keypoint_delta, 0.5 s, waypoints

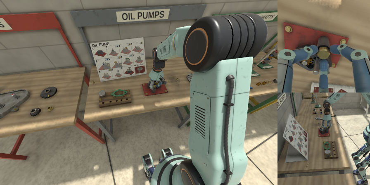R 115 550 488, 0 100 0, -100 0 9, 30, tips 0 -23 146, 20 11 146, -20 11 146. Base. Camera 633, 0 79 61, 100 0 0

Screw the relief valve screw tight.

R500500500476501538524501462t500502500i495498500m504497500
